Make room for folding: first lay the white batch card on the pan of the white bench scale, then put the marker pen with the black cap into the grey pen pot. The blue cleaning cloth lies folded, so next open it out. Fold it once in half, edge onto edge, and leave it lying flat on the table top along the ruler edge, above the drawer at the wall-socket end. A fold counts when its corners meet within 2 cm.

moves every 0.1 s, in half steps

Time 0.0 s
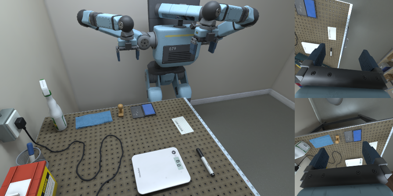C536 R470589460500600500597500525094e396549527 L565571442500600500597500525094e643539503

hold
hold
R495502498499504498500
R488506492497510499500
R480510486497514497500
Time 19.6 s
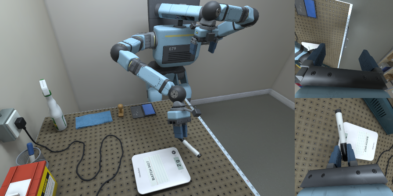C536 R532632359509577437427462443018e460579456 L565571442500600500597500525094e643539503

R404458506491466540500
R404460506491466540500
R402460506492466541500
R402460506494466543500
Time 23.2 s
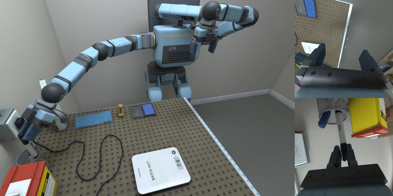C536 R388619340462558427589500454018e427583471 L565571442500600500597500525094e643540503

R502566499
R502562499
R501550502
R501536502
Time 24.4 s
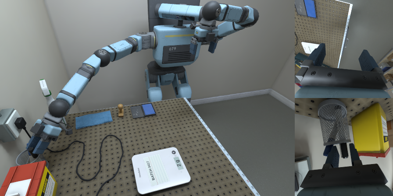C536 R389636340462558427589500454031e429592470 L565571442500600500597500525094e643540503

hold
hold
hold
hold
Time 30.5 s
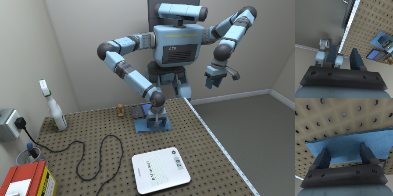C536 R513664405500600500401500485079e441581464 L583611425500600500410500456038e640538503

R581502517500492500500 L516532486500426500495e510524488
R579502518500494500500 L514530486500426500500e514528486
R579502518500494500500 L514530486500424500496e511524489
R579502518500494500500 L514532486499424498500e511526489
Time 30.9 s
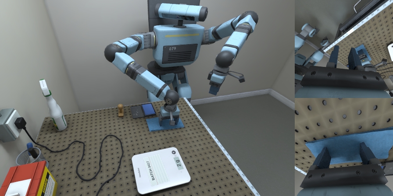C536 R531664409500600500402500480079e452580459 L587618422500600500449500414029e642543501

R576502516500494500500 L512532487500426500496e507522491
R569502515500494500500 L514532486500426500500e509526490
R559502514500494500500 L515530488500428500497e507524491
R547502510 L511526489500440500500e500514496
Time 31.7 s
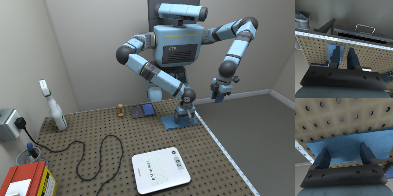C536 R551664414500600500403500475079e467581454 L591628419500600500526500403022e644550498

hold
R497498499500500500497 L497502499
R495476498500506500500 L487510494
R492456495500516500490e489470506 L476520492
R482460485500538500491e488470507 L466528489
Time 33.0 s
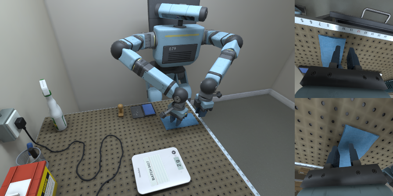C536 R537657403500600500434500575027e460575457 L570649410500600500525501403022e626575489

R472502476500568500495 L476544488e470550494
R476500481500556500500 L481536490e475542496
R482500487500542500500 L486528492e484538497
R491500493500522500500 L492516496e492526496
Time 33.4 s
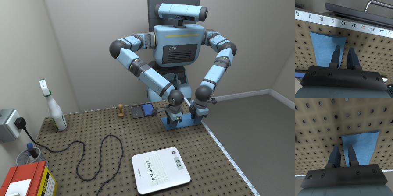C536 R531658399500600500472500596022e459575457 L566657408500600500525500403022e620585488

hold
R500500500
hold
R500504500 L502504499
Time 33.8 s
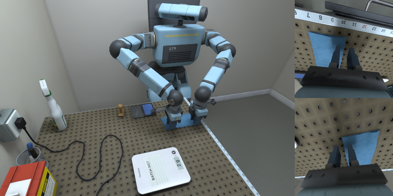C536 R531657399500600500475500597022e458575457 L566658408500600500525500403022e620586488

R499518503500502500500 L500518500
R498532505 L498532501500502500500
R499532503 L498532501
R500524500 L500524500
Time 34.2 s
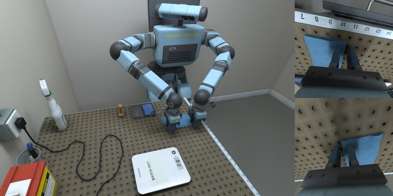C536 R531663399500600500476500597022e459577457 L566663408500600500524500403022e620589488

R500512500
hold
R500504500500500500478 L498504501500500500478
hold
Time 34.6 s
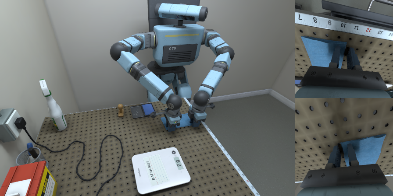C536 R531664399500600500476500597022e459578457 L566664408500600500524500403022e619590488

L500504500
hold
hold
hold
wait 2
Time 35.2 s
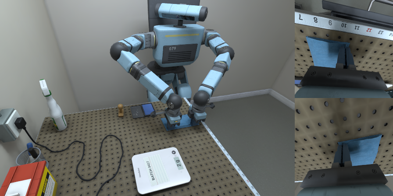C536 R531663400500600500476500597001e459578457 L566664408500600500524500403002e619590488

R498484505 L499480503
R496458512 L497454510
R492436524 L493436526
R490430542 L490430542
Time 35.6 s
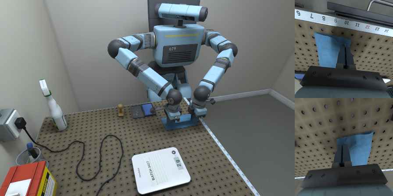C536 R530656402500600500476500597001e455573459 L565656411500600500524500403002e623582488

R487438556503500501500e462452525 L487438556502500499500
R484454566505500502500 L484454566504500500500
R481472575510500503500 L481472575510500503500
R479488582511500502500 L479486582512500504500
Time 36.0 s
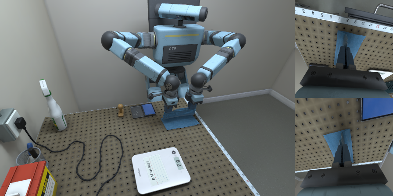C536 R526645417499600503476497597001e446565464 L561645425499600503524503403002e631570490

R479504582514500503500 L479504582514500503500
R481520580514500503500 L481520580514500503500
R482538573514500503500 L482538573514500503500
R484552566514500503500 L483550564514500503500
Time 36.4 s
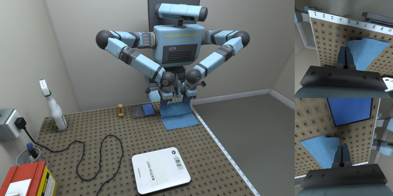C536 R522649434497599512476487596001e439566467 L557649443497599512524513404002e636568491

R488556547512500504500e497518497 L488556547511500502500
R492556531511500502500e505520492 L493556533511500502500
R496548518509500501500 L496548518510500503500
R497538510507500502500 L497538510507500502500
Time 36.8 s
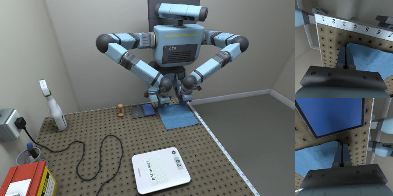C536 R520661442495598520476479595001e439570466 L555661451495598520524521405002e636575489

R500520504 L498520505
hold
hold
hold
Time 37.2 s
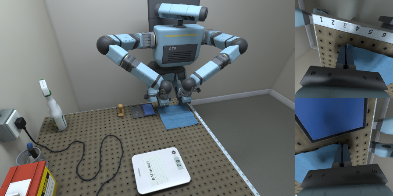C536 R520663443495597522476478595001e440572465 L555663452495597522524522405002e635577489

hold
R500498500500500500514 L500498500500500500514
R500494500 L500494500
hold
R500496500500500500503 L500496500500500500511
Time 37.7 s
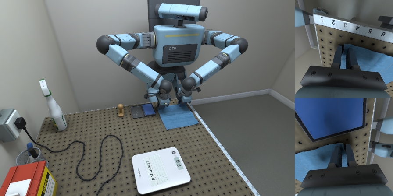C536 R520662443495598521476478595015e440571466 L555662452495598521524522405016e635577489

R499484498490500497500 L501484497491500499500
R499470498481500494503 L501470497482500496503
R499472503472500493500e469492520 L501472502472500493500
R499486503470500494500e466508519 L500486504469500492500
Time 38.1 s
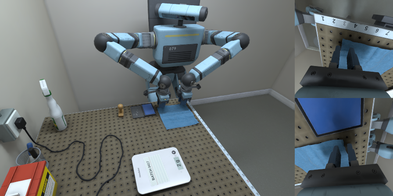C536 R520657443498600508476491597022e435569469 L555658451497600508524509403022e635569491

R500498500482500496500e478514510 L499496503481500494500
R500500500495500498500
hold
R500500500
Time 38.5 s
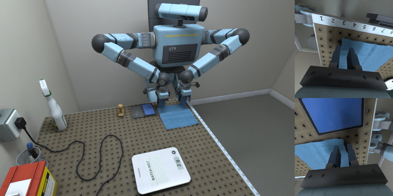C536 R520657443500600500476500597022e432571470 L555657452500600500524500403022e634564492

R500504500 L500504500
R501522502 L500520504
R501538502 L497536510
R501536502 L498536507
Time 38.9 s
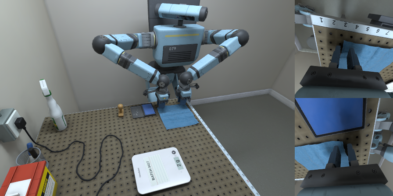C536 R520661443500600500475500597022e433573469 L554661453500600500524500403022e633566491

R501524502 L499526503
R500512500 L501512502
L501504502
hold
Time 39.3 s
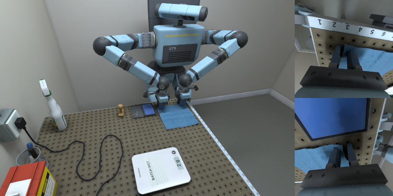C536 R520664443500600500475500597022e433575468 L554664453500600500524500403022e633568491

R500504500500500500478 L500504500500500500478
hold
hold
hold
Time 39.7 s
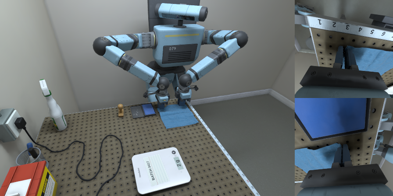C536 R520664443500600499475501597002e433575468 L554664453500600499524499403003e633568491

hold
L500510500
hold
hold
R500480494e501482504 L500486496
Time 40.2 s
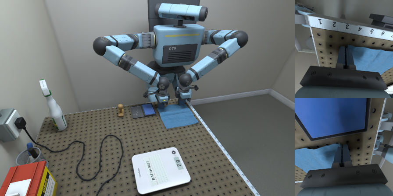C536 R520664443500600500475500597002e433575468 L554663453500600499524500403002e633568491

R501454487e496474508 L502460489502498499500
R506436476e498472507 L507436474
R508430465500498500500 L511428462
R513438450503498501500 L515440448
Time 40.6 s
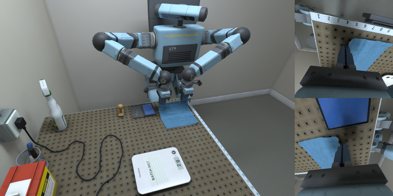C536 R521650437500600500475500597002e434569470 L556650447500600500525500403002e635563492

R517454436 L516454434503500501500
R519472425504500500500 L519470425505500502500
R520486422507500502500 L520486422507500502500
R520504422507500502500 L520506422507500502500
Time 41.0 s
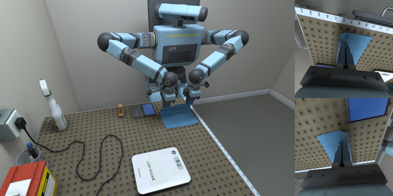C536 R526644420499600505475495597002e441568466 L560644430499600505525505403002e634567491

R521520424507500502500 L518522423507500502500
R517540432507500502500e559522470 L518538429507500502500
R514552439505500502500e554528473 L516550439507500502500
R511554455505500502500 L511556455504500500500
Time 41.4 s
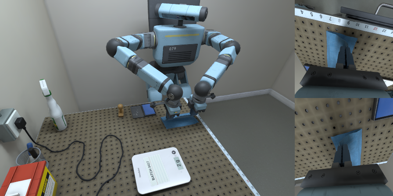C536 R530653406497599510475490596002e454573459 L564653415497599511525511404002e625581488

R507554472505500502500 L506556470504500500500
R503548484504500500500 L504548483
R502536493503500501500 L501538491503500501500
R501520497 L500520496
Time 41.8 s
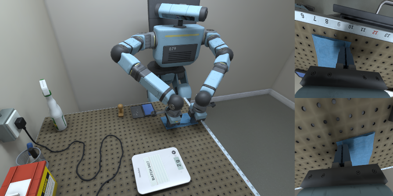C536 R530663403496599513475486596002e460580456 L565663412496599514525514404002e618592488

hold
hold
hold
R500498500502500499515 L500500500500500500515
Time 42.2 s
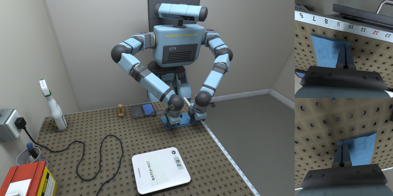C536 R530663403496599513475487596002e460580456 L565663412496599513525514404002e618592488

hold
L500498500
R501496497 L502496499
R503480490 L503480490
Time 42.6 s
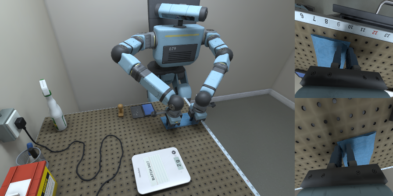C536 R531662402497599514475486596017e460580456 L565662411496599513525514404017e618592488

R503458486498500501525 L503458486500500500526
R500430504496500500500 L498432505495498498500
R494410530490500497537 L493410528490498497537
R489402545486500497500 L489402545488500496500
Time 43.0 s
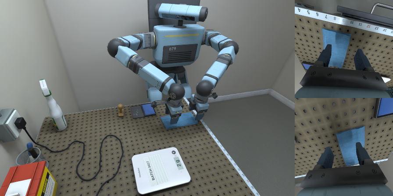C536 R530645405498600508475492596073e456573458 L565646414498600508526509404074e623581488

R487408550486500497531e444442534 L487408550486500497530
R488428543490500497500e454450532 L488426543489500498500
R492446531493500498500 L493444533493500498500
R495472515496500500500 L497472516496500500500
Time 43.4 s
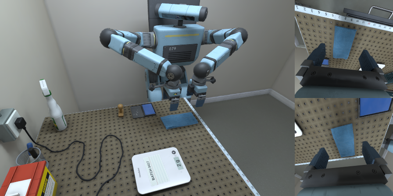C536 R528630413500600500475500597094e446562465 L563631423500600500526500403094e631564492

L500492504
hold
L499500498
hold
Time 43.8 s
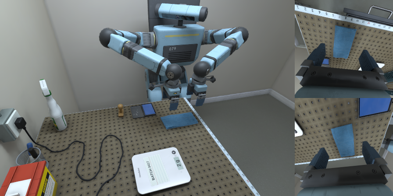C536 R528630413500600500475500597094e445562465 L562630423500600500526500403094e632562492

R501498502
hold
hold
hold
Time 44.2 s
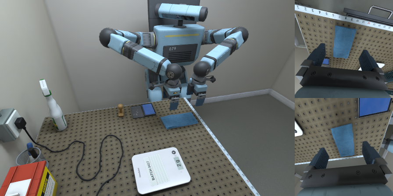C536 R528630414500600500475500597094e445562465 L562630423500600500526500403094e632562492

hold
hold
hold
hold
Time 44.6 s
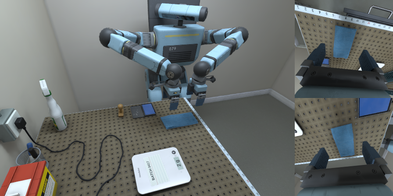C536 R528630414500600500475500597094e445562465 L562630423500600500526500403094e632562492

done
